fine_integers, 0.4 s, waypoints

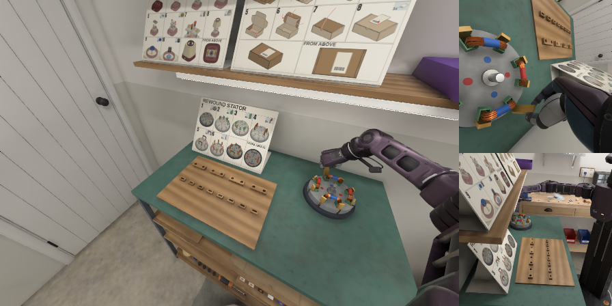R 537 -474 965, 38 -35 -85, 22 93 -29, 5, tips 12 26 104, 13 51 105, 5 37 56, -8 35 50, -18 35 45. Base. Head -7 39. Camera 136 -14 1418, 77 -10 -63, -13 -99 0
53657,-47358,96541,2204,26633,-4621,525,1248,2618,10395,1294,5133,10538,535,3672,5569,-803,3509,4963,-1827,3452,4490,0,0,0,-1274,6867

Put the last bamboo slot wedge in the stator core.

53140,-47137,95338,2207,26624,-4623,0,1279,3213,10228,1367,4601,10377,529,3669,5553,-806,3518,4953,-1797,3376,4569,1,2,-1,-1245,6887
